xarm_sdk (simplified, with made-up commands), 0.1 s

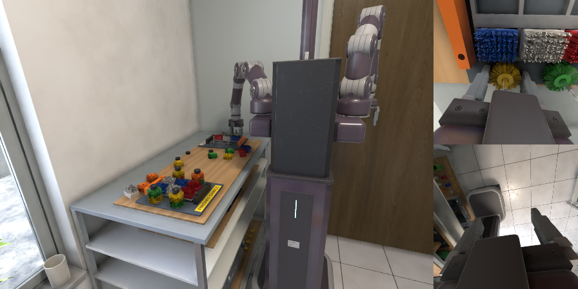R 307 -277 191, 0 0 -100, 0 -100 0, 94. L 433 447 38, 0 0 -100, 16 99 0, 60. Base. Camera -1042 -30 494, 87 37 -31, 38 -92 -5
right.set_servo_cartesian([306.6, -276.7, 191.0, -180.0, 0.1, 0.0])
right.set_gripper_position(850)
left.set_servo_cartesian([433.3, 447.3, 37.9, -179.8, -0.2, 170.6])
left.set_gripper_position(538)
base.move(0.0, 0.0, 0.0)

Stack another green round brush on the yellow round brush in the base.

right.set_servo_cartesian([306.7, -276.7, 191.0, -180.0, 0.1, 0.0])
left.set_servo_cartesian([432.0, 446.8, 60.6, -179.9, -0.2, 170.6])
base.move(0.2, -0.1, 0.0)
